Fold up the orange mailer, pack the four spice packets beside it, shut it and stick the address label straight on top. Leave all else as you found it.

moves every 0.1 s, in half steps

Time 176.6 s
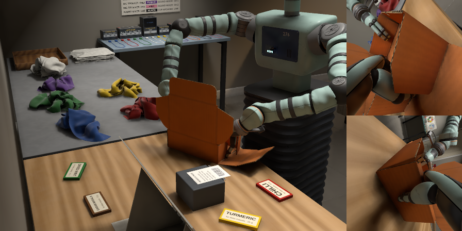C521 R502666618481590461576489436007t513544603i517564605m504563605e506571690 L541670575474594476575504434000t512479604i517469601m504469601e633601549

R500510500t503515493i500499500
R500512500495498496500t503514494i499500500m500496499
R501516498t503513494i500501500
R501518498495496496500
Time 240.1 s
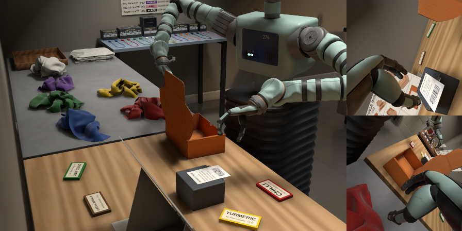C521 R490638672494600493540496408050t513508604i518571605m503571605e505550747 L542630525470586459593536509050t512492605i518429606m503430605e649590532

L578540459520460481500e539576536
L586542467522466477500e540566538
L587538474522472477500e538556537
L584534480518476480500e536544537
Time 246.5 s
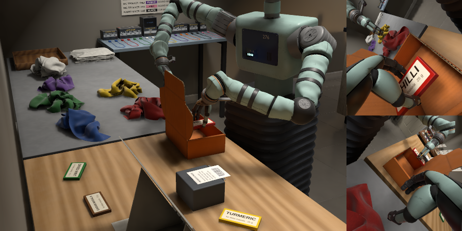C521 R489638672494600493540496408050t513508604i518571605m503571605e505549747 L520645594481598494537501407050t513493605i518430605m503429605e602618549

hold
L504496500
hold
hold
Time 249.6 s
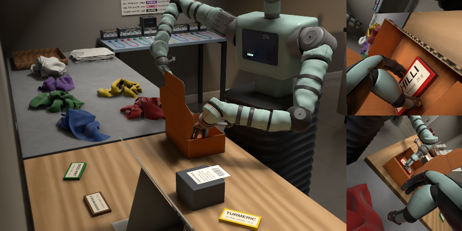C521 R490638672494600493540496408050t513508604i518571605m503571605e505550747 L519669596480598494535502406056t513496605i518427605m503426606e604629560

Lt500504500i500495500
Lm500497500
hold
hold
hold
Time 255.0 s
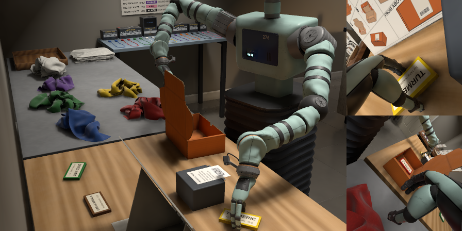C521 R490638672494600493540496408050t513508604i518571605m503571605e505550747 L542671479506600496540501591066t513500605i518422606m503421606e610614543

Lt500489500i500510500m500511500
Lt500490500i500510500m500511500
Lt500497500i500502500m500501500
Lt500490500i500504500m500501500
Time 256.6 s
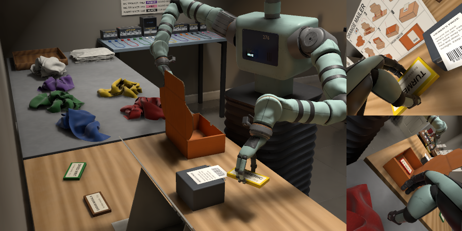C521 R490638672494600493540496408050t513508604i518571605m503571605e505550747 L549645498505600493571501571050t513492605i518429605m503429605e632612538

L509482637503564499500
L497490629504564500500
L486494619504562500500
L476494613503562499500
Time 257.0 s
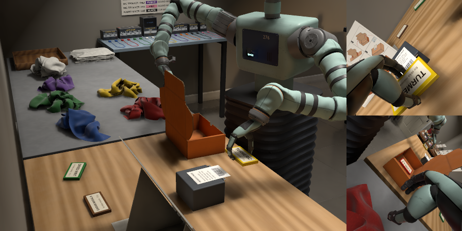C521 R490638672494600493540496408050t513508604i518571605m503571605e505550747 L548643525502600492595501531050t513492605i518429605m503429605e642612540

L466494610503562499500
L463496608503562499500
L460496609503564499500
L458494609504564502500e445514505
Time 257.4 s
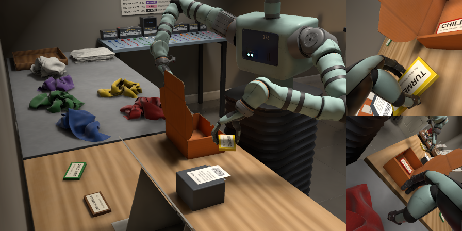C521 R490638672494600493540496408050t513508604i518571605m503571605e505550747 L540643549499600492599500484050t513492605i518429605m503429605e635613539

L458496609504560502500e438516511
L458498609502556501500e431514512
L458498609502554501500e424512516
L458498609502550501500e420510520
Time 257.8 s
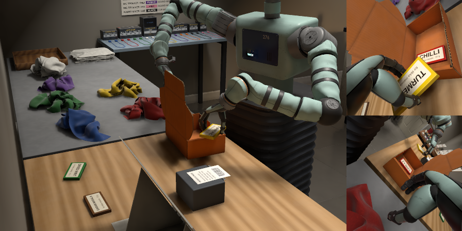C521 R490638672494600493540496408050t513508604i518571605m503571605e505550747 L530643573496600494584500445050t513492605i518429605m503429605e621616542

L458500609502548501500e415508527
L457502608502548501500e411508534
L455502607502548501500e410504542
L455502607500548500500e409500548
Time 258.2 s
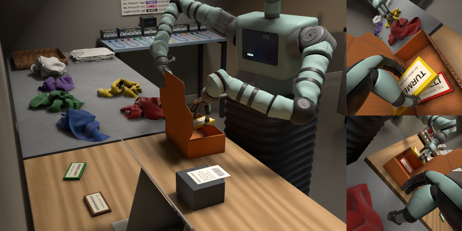C521 R490638672494600493540496408050t513508604i518571605m503571605e505550747 L522644593494600496562500422050t513492605i518429605m503429605e602618549

L455502607500548500500e408496556
L457504597502544501500
L474500561501528503500
hold
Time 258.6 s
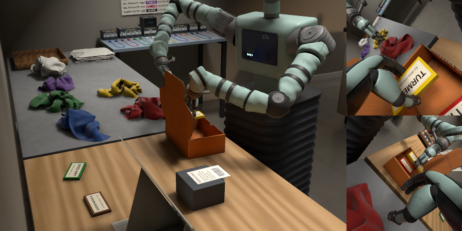C521 R489638673494600493540496408050t513508604i518571605m503571605e505550747 L512645613494600498535500406050t513492605i518429605m503429605e585616560

hold
Lt500484498
L503498499
hold
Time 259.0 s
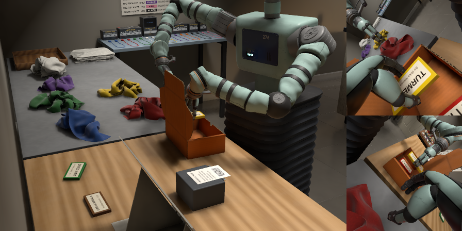C521 R490638672494600493540496408050t513508604i518571605m503571605e505550747 L513645613493600498535501406050t513492605i518429605m503429605e585616560

L500514504
L498540510
L498560510
L501570507
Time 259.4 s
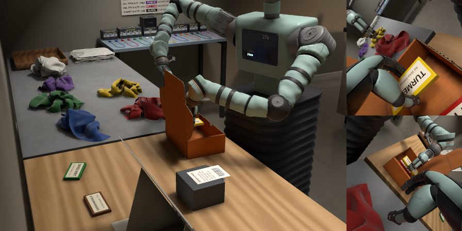C521 R490638673494600493540496408050t513508604i518571605m503571605e505550747 L512656615493600498535501406050t512492605i518429605m503429605e586620564

L504566502
L503558499
L503544499500500500500
L504530502
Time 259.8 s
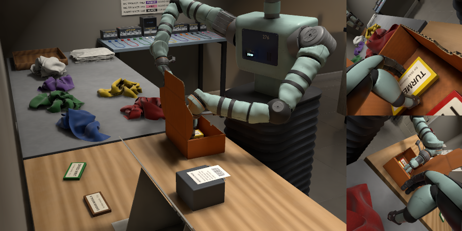C521 R490638672494600493540496408050t513508604i518571605m503571605e505550747 L512668615494600498535501406050t512492605i518429605m503429605e589625568

L504516502
L503504499
hold
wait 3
L503496499
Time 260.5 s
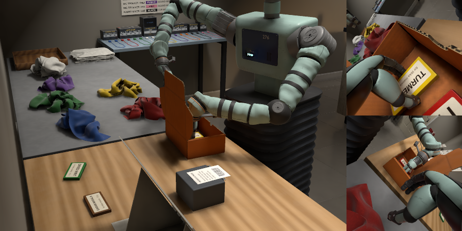C521 R490638672494600493540496408050t513508604i518571605m503571605e505550747 L512670615493600498535500406050t512492605i518429605m503429605e589626569

L505494498
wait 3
L502498501t500492500i500505500m500503500
Lt501500500i500501500m500501500
Lt500501500i500499500m500499500
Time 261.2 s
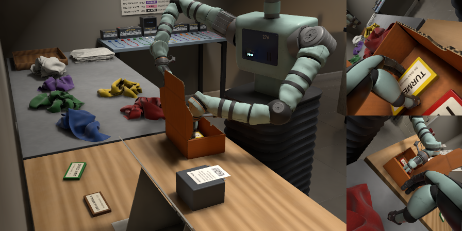C521 R490638672494600493540496408050t513508604i518571605m503571605e505550747 L512669615493600498535500406052t513493605i518429605m503428605e589626568

Lt500501500i500498500m500498500
Lt500501500i500497500m500497500
Lt500502500i500497500m500497500
Lt500505500i500495500m500495500
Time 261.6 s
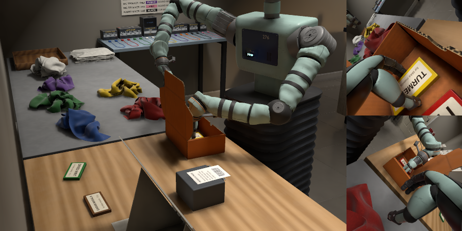C521 R490638672494600493540496408050t513508604i518571605m503571605e505550747 L512669615493600498535500406056t513495605i518426605m503426605e589626568

hold
Lm500498500
hold
hold
hold
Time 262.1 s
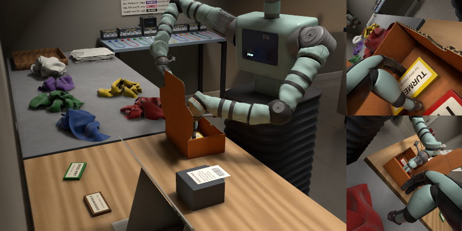C521 R490638672494600493540496408050t513508604i518571605m503571605e505550747 L512669615493600498535500406065t513499605i518422605m503422605e589626568

L503466499
L503432499
L502408501e483468479
L503398499e478462476
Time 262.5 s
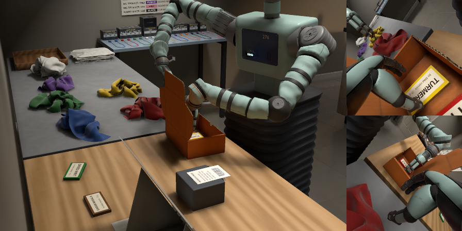C521 R490638672494600493540496408050t513508604i518571605m503571605e505549747 L512654615493600498535500406065t513499605i518422605m503422605e587622565

L503412499500498500500
L507436494500494500500
L519454478502488501500
R503494499 L535470459502482501500
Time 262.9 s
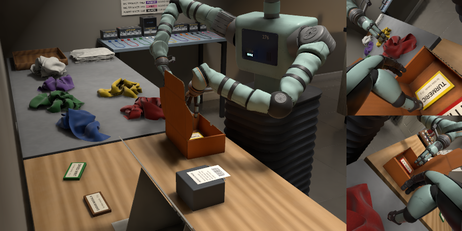C521 R489638673494600493540496408050t513508604i518571605m503571605e505550747 L515641611493600498542501409065t513499605i518422605m503422605e587616559

R503492499 L553480439500480500500
R504492500502500501500 L567482423500482500500
R504492500 L582484408502482501500e599500444
R503490499 L594488398501480498500e617496448
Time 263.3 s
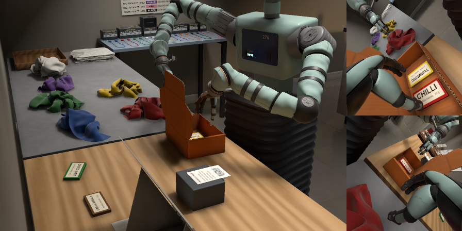C521 R490637672494600493540496408050t513508604i518571605m503571605e505550748 L530638593492600497555502416065t513499605i518422605m503422605e604616546

R500490500e502504505 L602490389501480498500e633484451
R502490501 L610490386501482498500e646474462
R502490501 L619492386500482500500e655466475
R500488500 L623492387500482500500e656456491
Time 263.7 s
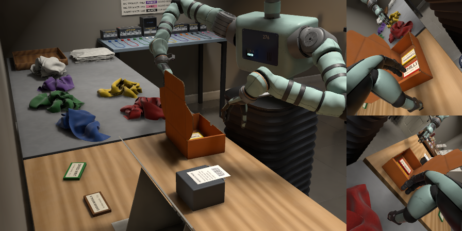C521 R489636672494600493540497408050t513508604i518571605m503571605e506550749 L554636568492600496566503425065t513499605i518422605m503422605e636611538

R502488501 L624490394499482497500e649448507
R502486501502500501500 L623488403499480497500e639440523
R500488500 L621488420500480500500e631438537
R502488501 L619486434500480500500e617444548
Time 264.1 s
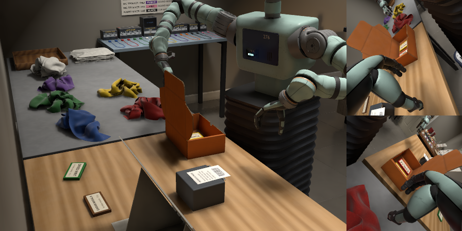C521 R489633672493600494540497408050t513508604i518571605m503571605e507550750 L580634549492600496577504436065t513499605i518422605m503422605e668598543

R502484501 L615480452499478497500e603458559
R502480501 L614476467499476497500e596474573
R502474501 L618474478499474497500
R500468500 L624472485499470497500
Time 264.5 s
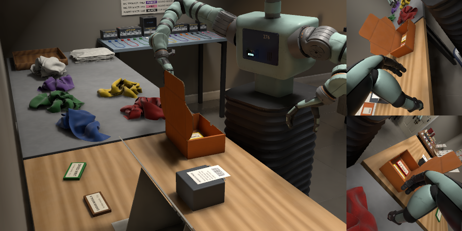C521 R489629672493600494540497408050t513508604i518571605m503571605e509551752 L606628542493600494588503452065t513500605i518422605m503422605e690593559

R499468502 L626472495499470497500
R501470503e513496506 L624472503499470497500
R502472501 L622472508501470498500
R502472501 L623472511501470498500e536506616
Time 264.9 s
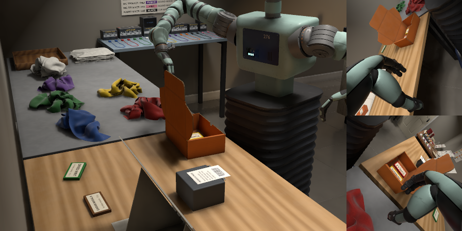C521 R489623672493600494540498408050t513508604i518571605m503571605e511551753 L629623542494600493595504470065t513500605i518422605m503422605e705591584

R500472500 L622472517502472496500e521520611
R500472500 L620474523502472496500e510522606
R499472497 L618474531501470498500e500520604
R499474497 L610476538501472498500e495514597
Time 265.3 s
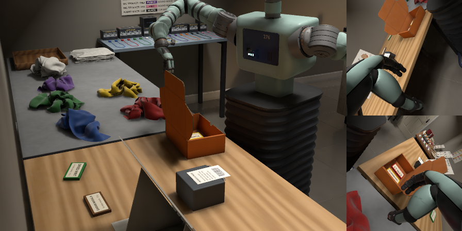C521 R489617672493600494540497408050t513508604i518571605m503571605e513551755 L658617548496600491600503494065t513500605i518422605m503422605e708596608

R500484500 L570484526501484498500e497500558
L524494509e499500517
Le501498503
hold
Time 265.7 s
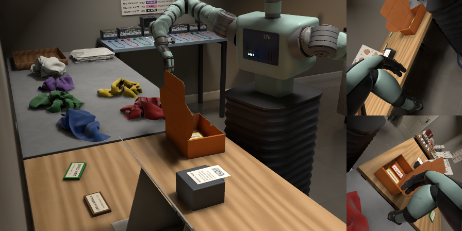C521 R489616672493600494540497408050t513508604i518571605m503571605e514551755 L664615550497600491600503498065t513500605i518422605m503422605e707597616

hold
hold
hold
R498498499
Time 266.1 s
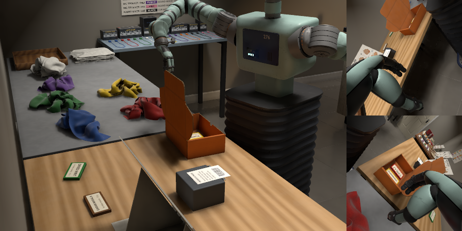C521 R489616672493600494540497408050t513508604i518571605m503571605e514551755 L664615550497600491600503498065t513500605i518422605m503422605e707597616

R495500497 L500500500
hold
hold
hold
hold
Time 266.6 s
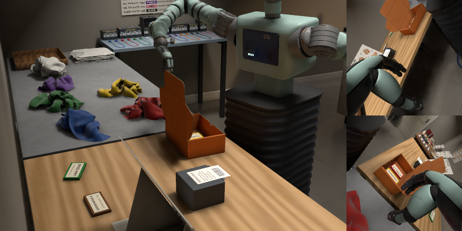C521 R489616672493600494540497408050t513508604i518571605m503571605e513551755 L664616550497600491600502498065t513500605i518422605m503422605e707597616

B500501497
B499503491
B499505484
B498508476
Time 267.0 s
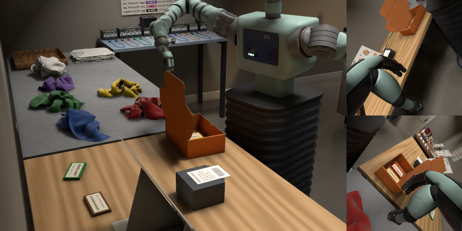C521 R490616674493600494537497407050t513508604i518571605m503571605e517551756 L662616548497600491600502496065t513500605i518422605m503422605e707597612

B498511468
R504496497 B497513461
B497515455
B497517448
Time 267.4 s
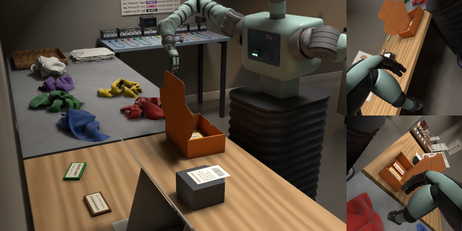C521 R497616683493600495526497404050t513508604i518571605m503571605e533551762 L653616538496600492599502484065t513500605i518422605m503422605e705597597

B496520441
B496522436
B496523432
B496524428
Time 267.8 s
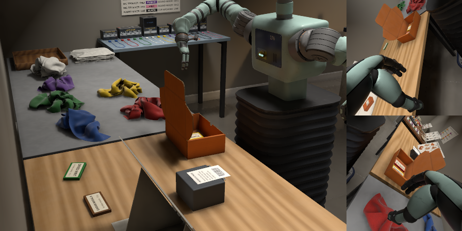C521 R511616697492600497507497400050t513508604i518571605m503571605e561551767 L636616524495600493594502465065t513500605i518422605m503422605e698597571

B496525425
B495526421
B495527419
B496527419
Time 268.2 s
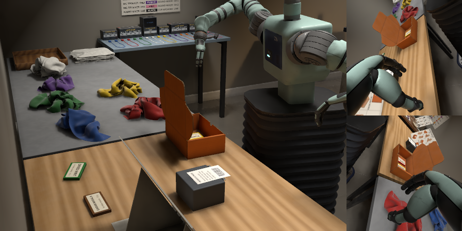C521 R531616710491600499483497401050t513508604i518571605m503571605e597551766 L612616512493600494583502444065t513500605i518422605m503422605e683597543

B496527418
B495527419
B495527420
B496527421
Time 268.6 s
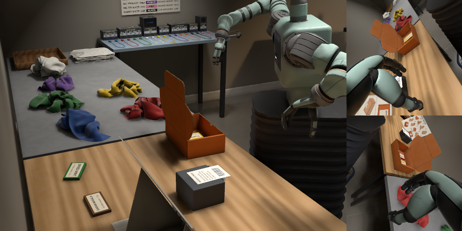C521 R555616717491600501459497409050t513508604i518571605m503571605e632551755 L584616506492600496566503425065t513500605i518422605m503422605e661597518

B496526424
B495524428
B496522432
B496521437
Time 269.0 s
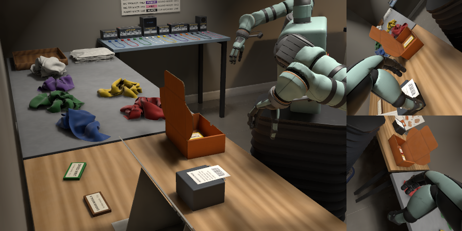C521 R577616719492600503440497420050t513508604i518571605m503571605e661551739 L558616506491600498548503412065t513500605i518422605m503422605e636597501

B496520442
B497518448
B497515454
B497513461
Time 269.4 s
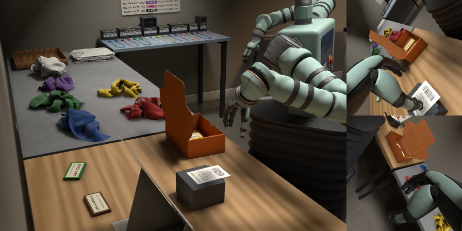C521 R593616717492600504428497431050t513508604i518571605m503571605e679551723 L540616510491600500533503406065t513500605i518422605m503422605e616597493

B498510468
B499508476
B499506484
B499503491
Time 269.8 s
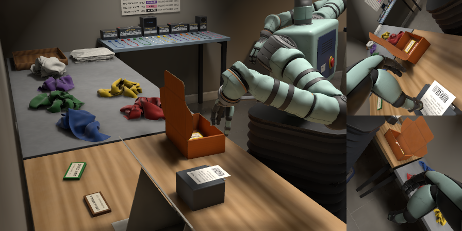C521 R600616715493600505422497437050t513508604i518571605m503571605e687551714 L531616513491600500526503403065t513500605i518422605m503422605e606597490

hold
L501496503
hold
hold
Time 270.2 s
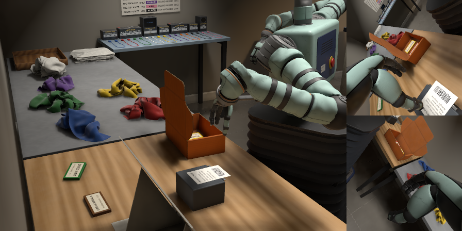C521 R601616715493600505422497437050t513508604i518571605m503571605e687551714 L531616514491600500525503403065t513500605i518422605m503422605e605597490

hold
hold
R500502500 L500502500e505490498
R499516502e495506502 L499514502e511476494
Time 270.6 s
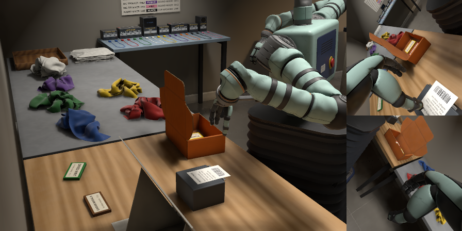C521 R601616715493600505422497437050t513508604i518571605m503571605e687551714 L531616514491600500525502403065t513500605i518422605m503422605e605596489

R499532502e490510502 L499530502e514474498
R497546501498500499500e486516502 L498542499498500499500e513486501
R497546501e489526499 L497544501e508502506
R498542499e493532497 L497542501e504518511
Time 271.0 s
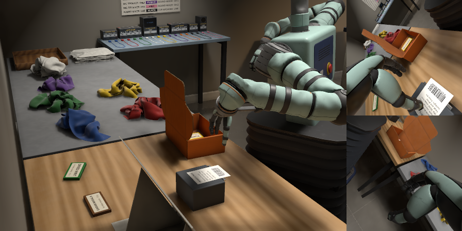C521 R601626715493600504422497437050t513508604i518571605m503571605e685555714 L530625514492600499525501403065t513500605i518422605m503422605e608593490

R500538500e494530495 L500540500e503528512
R502538501e492524494 L501538498e502534514
R503536499e490520493 L503536499e500536513
R501532498e487512490 L502532501e502532514
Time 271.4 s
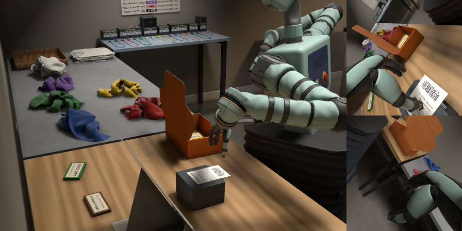C521 R601635715493600504422497437050t513508604i518571605m503571605e683561713 L530634514492600499525502403065t513500605i518422605m503422605e608600493

R500518500502500501500e488502483 L500520500502500501500e500522513
R501502498e492492485 L501506498
Re496490494
hold
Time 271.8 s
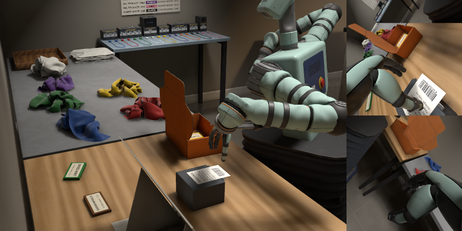C521 R600637715493600505422498437050t513508604i518571605m503571605e681560710 L530637514491600500525502403065t513500605i518422605m503422605e609603494

hold
hold
L452500493496474503500t500504500i500496500m500496500e470542493
L405500487492450503500t500505500i500495500m500494500e437574484
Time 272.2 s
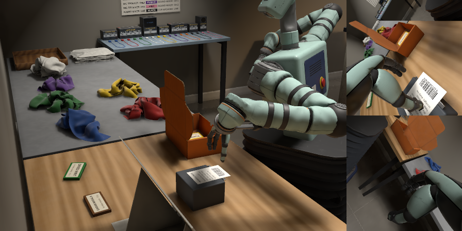C521 R601637715493600505422497437050t513508604i518571605m503571605e681560710 L529637514491600499528502404065t513500605i518421605m503422605e606607494

L390500484491442505500e419572484
L392500485490440507500t500502500e425548485
Re500498500 L397500485489438506500e430522485
L400500487489438506500
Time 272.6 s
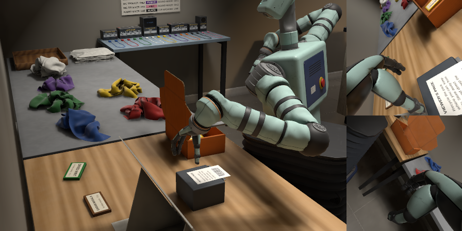C521 R601638715493600505422498437050t513508604i518571605m503571605e681560710 L503638510492599487570497429075t513505605i518417605m503416606e589616490

L402500488489440508500
L403502486489440508500
Re500500500 L403504486490440507500e416484492
Re500500500 L407506487489440506500e409480497
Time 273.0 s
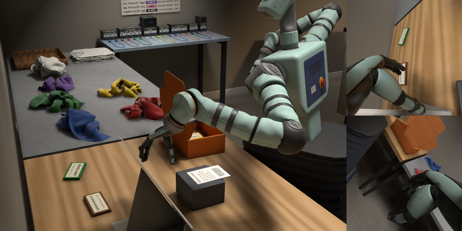C521 R601638715493600505422497437050t513508604i518571605m503571605e681560710 L482639507497598478594495467076t513505605i518417605m503416605e572613487

L408506488488440508500
L410506489488440508500
L410508489490440507500
L413510488490442507500
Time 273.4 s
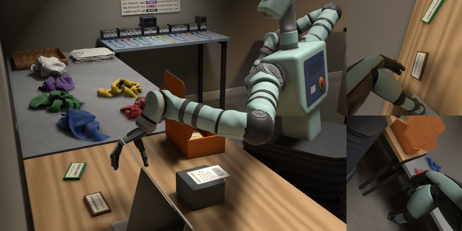C521 R601638715493600505422498437050t513508604i518571605m503571605e681560710 L462642504507596471599497512075t513505605i518417605m503416605e549605489

L416512487489444506500
L417518488490452507500
L420544487493472506500
L430562485496490505500e430500547
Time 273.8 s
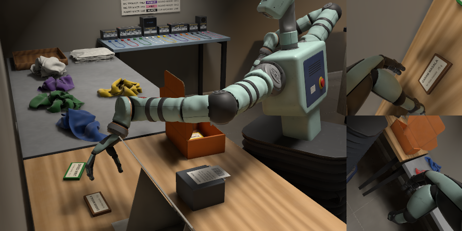C521 R600638715493600505422498437050t513508604i518571605m503571605e681559710 L443649502515594469590500545075t513505605i518417605m503416605e527594500

L459540488e462520524
L486512496
hold
L504498500
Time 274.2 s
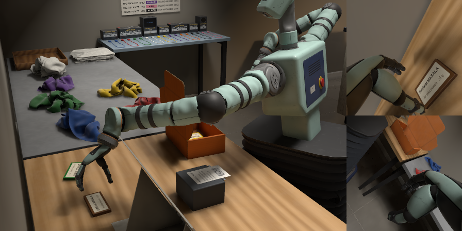C521 R600637715493600505422498437050t513508604i518571605m503571605e681559710 L438655500514594468589502545075t513505605i518417605m503416605e522596503

hold
L499502502
L497526501
L496550500
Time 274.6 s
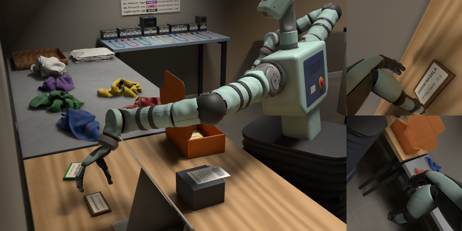C521 R600638715493600505422498437050t513508604i518571605m503571605e681559710 L437657500514594468589502545075t513505605i518417605m503416605e522599504

R503498499 L496552503
L499546502
L502536501
L503526499
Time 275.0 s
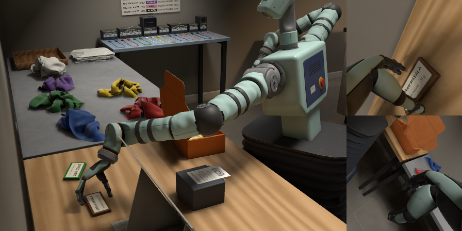C521 R600638715493600505422498437050t513508604i518571605m503571605e681559710 L436668501514594468589502545075t513505605i518417605m503416605e521607505

L504514500
hold
hold
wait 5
Lt500495500i500505500m500505500
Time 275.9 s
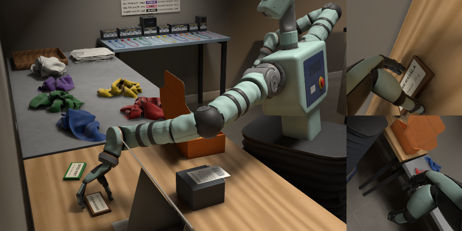C521 R601638715493600505422498437050t513508604i518571605m503571605e681559710 L437671501514594468589502545075t513505605i518417605m503416605e521609505

Lt500489500i500511500m500511500
Lt500489500i500511500m500511500
Lt500490500i500511500m500512500
Lt500501500i500501500m501500500
